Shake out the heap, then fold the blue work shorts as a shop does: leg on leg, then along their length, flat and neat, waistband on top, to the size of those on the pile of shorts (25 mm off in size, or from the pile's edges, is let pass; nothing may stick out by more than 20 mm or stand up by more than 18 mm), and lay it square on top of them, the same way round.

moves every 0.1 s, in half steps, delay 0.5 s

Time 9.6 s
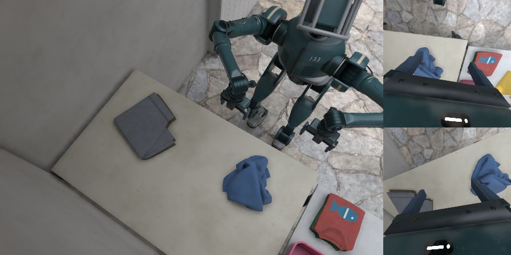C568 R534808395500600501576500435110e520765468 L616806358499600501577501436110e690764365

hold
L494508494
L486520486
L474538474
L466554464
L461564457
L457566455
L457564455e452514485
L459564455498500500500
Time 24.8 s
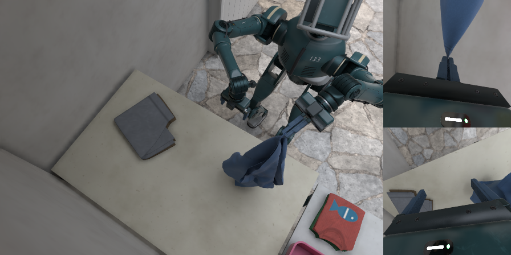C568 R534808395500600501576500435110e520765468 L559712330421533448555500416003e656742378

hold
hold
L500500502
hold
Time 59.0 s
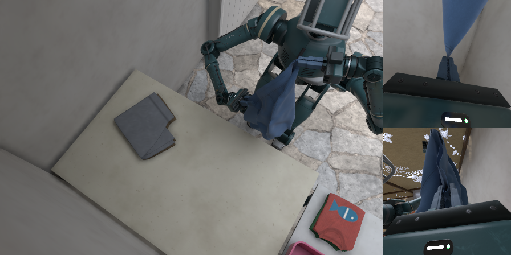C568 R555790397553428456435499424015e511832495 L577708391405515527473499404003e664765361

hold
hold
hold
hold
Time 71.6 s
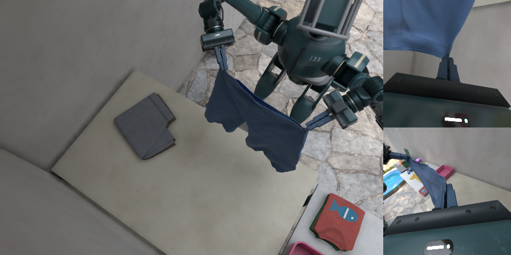C568 R519727395522535409403501476003e522745508 L583727341418545465539500408003e672763362

hold
hold
hold
hold
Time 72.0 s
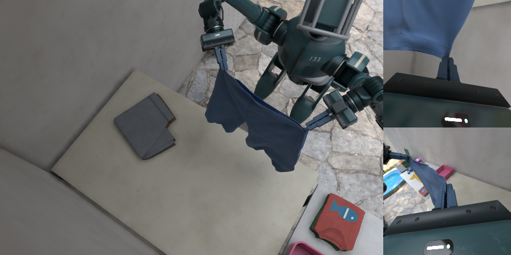C568 R519727395522535409403501476003e522745508 L583727341418545465539500408003e672763362

R498498502 L502500498
R494498506 L504500496
R492498508 L506500496
R492500508 L506498496
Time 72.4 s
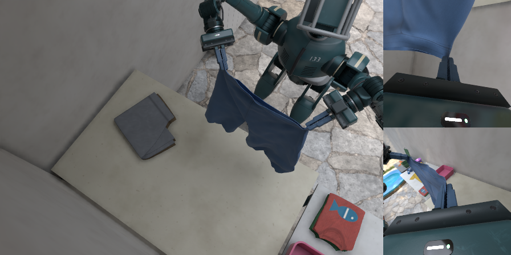C568 R519727395522535409403501476003e522745508 L583727341418545465539500408003e672763362

R494500506 L506498496
R500500500 L500500500
R502498498
hold
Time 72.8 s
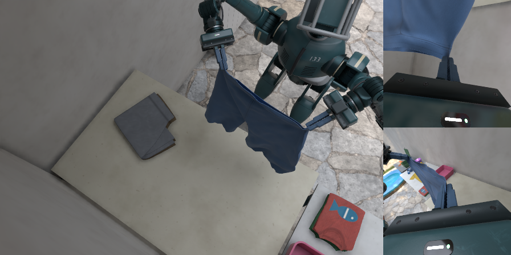C568 R518727396522536409403501476003e522745509 L583727341418545465539500408003e673763362

hold
L502498500
hold
hold
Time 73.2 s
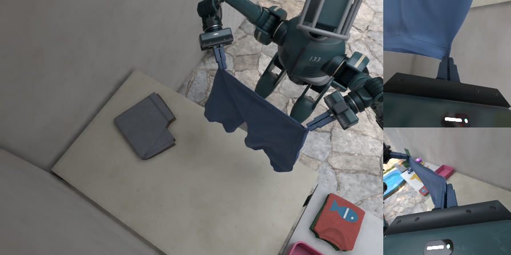C568 R518727396523535409403501476003e522745509 L583727341418545465539500408003e673763362

R492474492 L492474492
R490462486 L486462488
R504510502 L502510506
R524576528 L526576530
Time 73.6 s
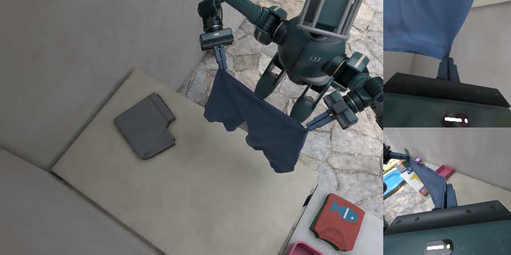C568 R518727396522535409403501476003e522745509 L583727341418545465539500408003e673763362

R522562526 L524564524
R496486496 L496488494
R470424468 L472426468
R468420464 L468422464
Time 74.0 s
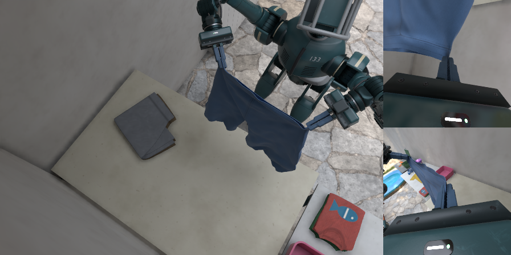C568 R517722394522536409403501476003e523744506 L581722340418545465539500408003e670761363

R494482492498502502500e510490486 L494482492
R520550524e487514562 L522550522
R533586542e475532594 L536588538
Re485520552
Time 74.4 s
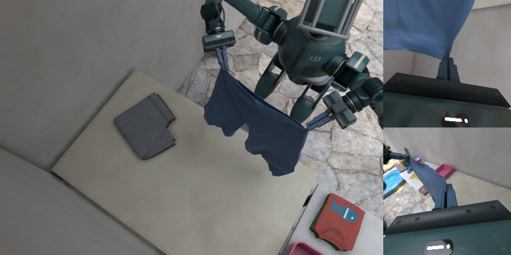C568 R518727396522535409403501476003e522745506 L583727341418545465539500408003e671761363

R492482494 L494482492
R470424468 L472426466
R468416464 L468418464
R492482492 L494482492
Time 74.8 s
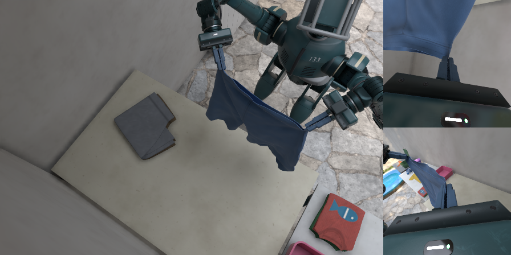C568 R518728396521535409403500477003e521746512 L583728341418545464540500408003e675765361

R518550524e485516558 L522550522
R530578538e479526584 L534578534
R514530520e492510536 L518532516
R494480496e504492484 L496482494
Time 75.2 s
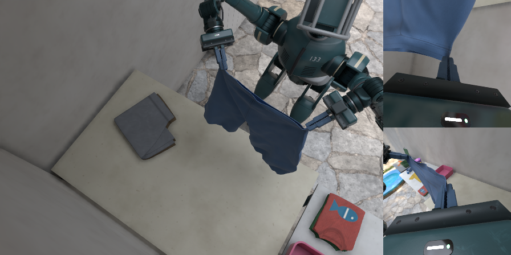C568 R517723393522536409403500476003e524743502 L581723339418545466538500408003e667759364

R490468488e508486472 L490472490
Re504494488 L496488496
hold
L502498500
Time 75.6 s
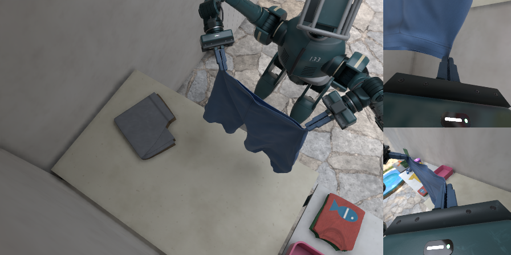C568 R520731397521535409403500477003e521747512 L584731343418545464539499408003e675766361

hold
hold
hold
hold
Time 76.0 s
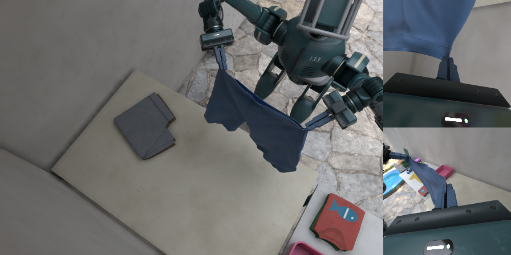C568 R518727395522535409403500477003e522745509 L582727341418545465539500408003e672763362

hold
hold
hold
hold
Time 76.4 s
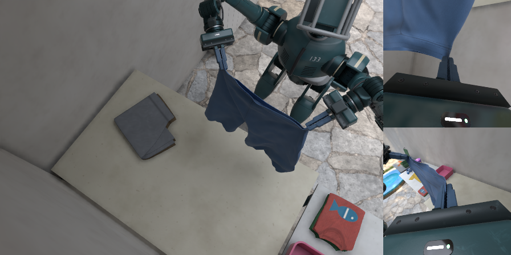C568 R518727396522535409403500477003e522745509 L583727341418545465539500408003e672763362

hold
hold
hold
hold
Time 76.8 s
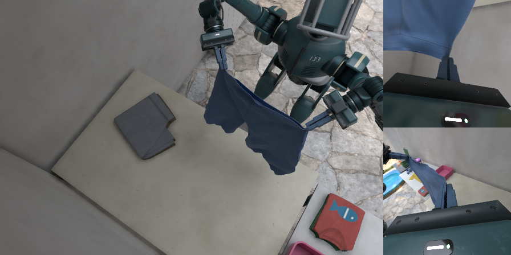C568 R518727396522535409403500477003e522745509 L582727341418545465539500408003e672763362

hold
hold
hold
hold
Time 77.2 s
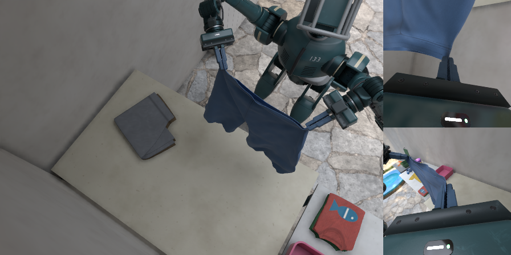C568 R518727396522535409403500477003e522745509 L583727341418545465539500408003e672763362

hold
hold
hold
hold
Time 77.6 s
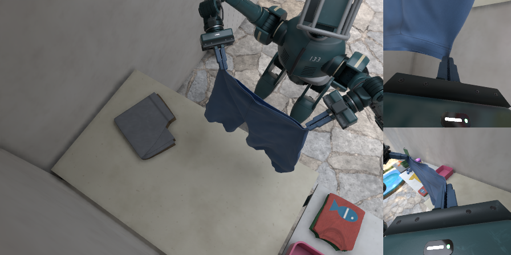C568 R518727396522535409403500477003e522745509 L583727341418545465539500408003e672763362

hold
hold
hold
hold
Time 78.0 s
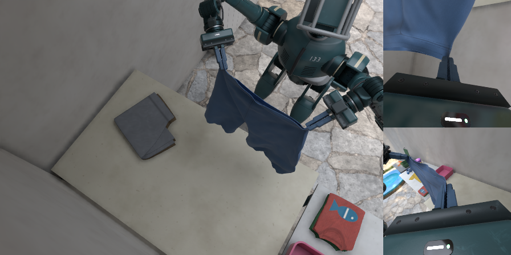C568 R518727396522535409403500477003e522745509 L583727341418545465539500408003e672763362

R498500502
Re498494504 Le508496498
Re496488508 Le512492496
R500500500e492484510 L502502500e514490494
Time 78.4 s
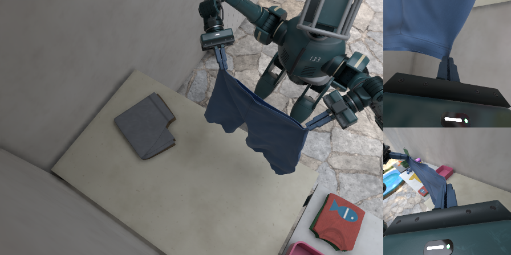C568 R518727396522535409403500477003e522745509 L583727341418545465539500408003e672763362

Re490482512 Le516490492
Re490478514 Le518488492
Re490474516 Le518486492
Re490474516 Le518484492
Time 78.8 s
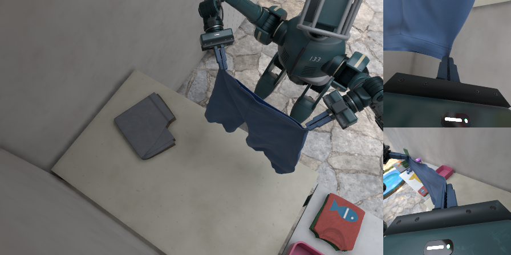C568 R518727396522535409403500477003e521744510 L582727341418545465539500408003e673762362

R500500502e490472514 Le520482494
Re490474514 Le518482494
Re490474512 Le518482494
Re492476510 Le516482496
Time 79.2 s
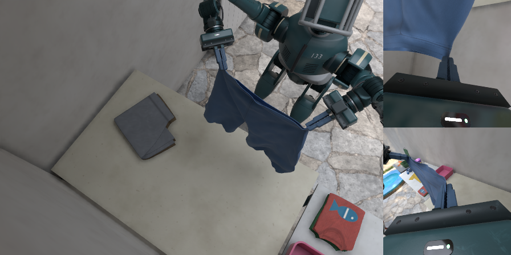C568 R518727395522535409403500477003e519739512 L583727341418545465539500408003e677760360

Re494478508 L500498502e514484498
R500498502e494480506 Le512486498
Re494484504 Le510488498
R500498500 L502498500
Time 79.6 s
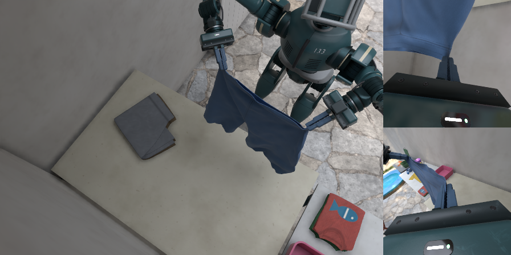C568 R518727396522535409403500477003e517734515 L583727341418545465539500408003e681756359

R500498500
hold
hold
hold
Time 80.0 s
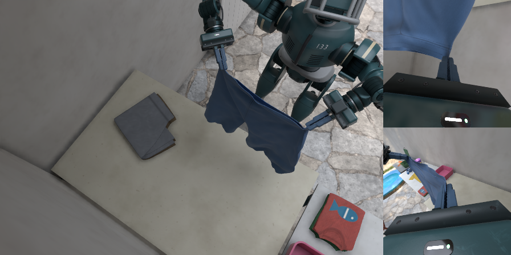C568 R518727396522535409403500477003e516730517 L582727341418545465539500408003e683753359

hold
hold
B501500500
B508499502
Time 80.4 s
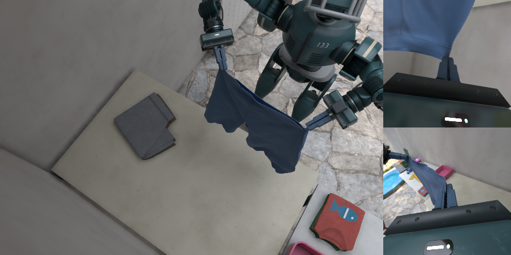C568 R518727396522535409403500477003e516730517 L583727341418545465539500408003e683753359

B521498506
B536497510
B548496512
L496504494 B557495514
B562494516
